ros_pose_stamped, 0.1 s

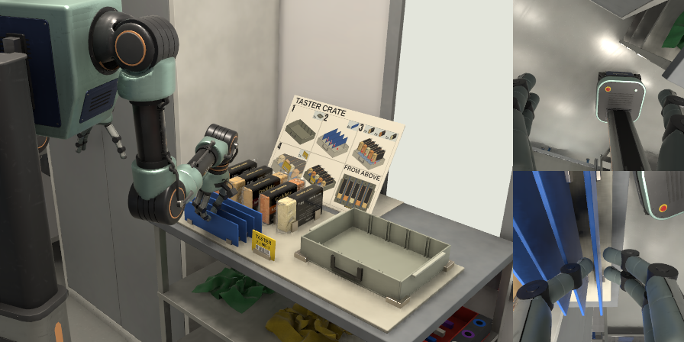R 429 -186 75, 13 22 -97, -92 40 -4, 11, tips 0 -15 145, 12 13 146, -12 13 146. L 524 215 160, -1 0 -100, 0 -100 0, 126, tips 0 75 145, 12 -74 147, -12 -74 147. Base. Camera -911 -841 843, 86 33 -40, 36 -93 1
right_pose: {position: {x: 0.4294, y: -0.1858, z: 0.0750}, orientation: {x: -0.546, y: 0.827, z: 0.056, w: 0.118}}
right_gripper: {position: 0.0107}
right_thumb: {thumb_x: 0.0000, thumb_y: -0.0148, thumb_z: 0.1453}
right_index: {index_x: 0.0115, index_y: 0.0130, index_z: 0.1465}
right_middle: {middle_x: -0.0115, middle_y: 0.0130, middle_z: 0.1465}
left_pose: {position: {x: 0.5238, y: 0.2147, z: 0.1602}, orientation: {x: -1.000, y: 0.000, z: 0.004, w: 0.002}}
left_gripper: {position: 0.1261}
left_thumb: {thumb_x: 0.0000, thumb_y: 0.0751, thumb_z: 0.1454}
left_index: {index_x: 0.0115, index_y: -0.0741, index_z: 0.1465}
left_middle: {middle_x: -0.0115, middle_y: -0.0741, middle_z: 0.1465}
base: {forward: 0.0000, left: 0.0000, turn_left: 0.000}

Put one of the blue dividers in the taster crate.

right_pose: {position: {x: 0.4290, y: -0.1861, z: 0.0751}, orientation: {x: -0.546, y: 0.827, z: 0.055, w: 0.118}}
right_gripper: {position: 0.0089}
right_thumb: {thumb_x: 0.0000, thumb_y: -0.0124, thumb_z: 0.1453}
right_index: {index_x: 0.0115, index_y: 0.0107, index_z: 0.1465}
right_middle: {middle_x: -0.0115, middle_y: 0.0107, middle_z: 0.1465}
left_pose: {position: {x: 0.5238, y: 0.2147, z: 0.1603}, orientation: {x: -1.000, y: 0.000, z: 0.003, w: 0.002}}
base: {forward: -0.0001, left: 0.0000, turn_left: 0.000}
